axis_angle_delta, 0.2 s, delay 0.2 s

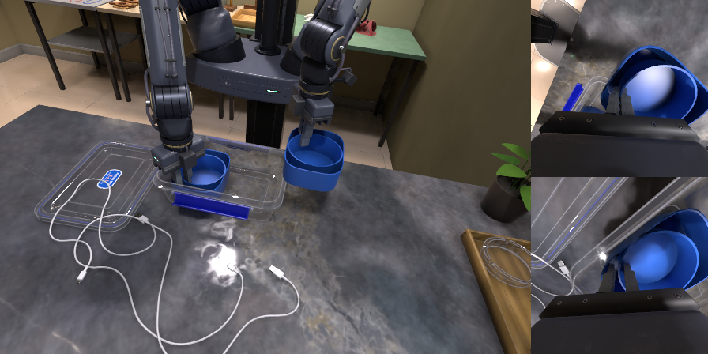R 488 -101 42, 0 0 -100, -84 54 0, 16. L 387 172 164, 0 0 -100, 86 51 0, 2. Base. Camera 982 162 560, -74 -9 -67, -19 98 8

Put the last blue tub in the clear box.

right position: 0.0 0.0 0.5; rotation: -0.60 -0.77 0.21 0.1; gripper: 1.6
left position: 0.0 0.0 0.0; rotation: 0.56 -0.83 0.02 0.1; gripper: 0.0
base: 0.0 0.0 0.0
